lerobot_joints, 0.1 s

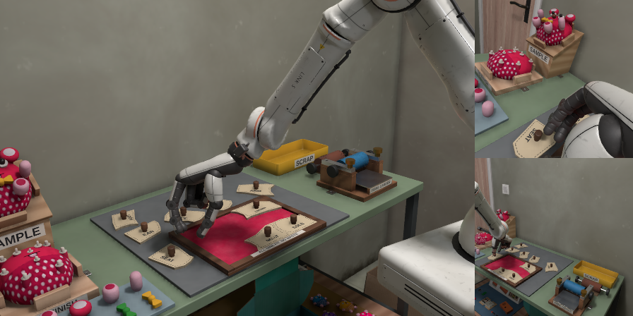R joints -27 31 112 90 29 -104, 548 411 881, -15 31 -94, 75 66 10, 30, tips 21 41 176, 34 92 178, 9 92 178, -14 57 93, -30 56 84. Torso joints 536. Camera -414 760 1416, 84 -42 -34, -46 -89 -4
{"j1.pos": -27.4, "j2.pos": 30.9, "j3.pos": 111.9, "j4.pos": 89.9, "j5.pos": 28.8, "j6.pos": -104.2, "grip.pos": 22, "thumb_x.pos": 21.0, "thumb_y.pos": 40.5, "thumb_z.pos": 176.4, "index_x.pos": 33.9, "index_y.pos": 92.0, "index_z.pos": 177.8, "middle_x.pos": 8.9, "middle_y.pos": 92.3, "middle_z.pos": 177.6, "ring_x.pos": -13.8, "ring_y.pos": 57.2, "ring_z.pos": 93.2, "little_x.pos": -30.1, "little_y.pos": 55.5, "little_z.pos": 84.4, "t1.pos": 536.4}

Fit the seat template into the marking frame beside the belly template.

{"j1.pos": -32.2, "j2.pos": 32.0, "j3.pos": 110.6, "j4.pos": 106.1, "j5.pos": 21.4, "j6.pos": -108.5, "grip.pos": 22, "thumb_x.pos": 21.1, "thumb_y.pos": 39.9, "thumb_z.pos": 176.4, "index_x.pos": 33.9, "index_y.pos": 92.0, "index_z.pos": 177.8, "middle_x.pos": 8.9, "middle_y.pos": 92.9, "middle_z.pos": 177.7, "ring_x.pos": -13.9, "ring_y.pos": 57.2, "ring_z.pos": 93.1, "little_x.pos": -29.8, "little_y.pos": 55.5, "little_z.pos": 84.4, "t1.pos": 536.4}
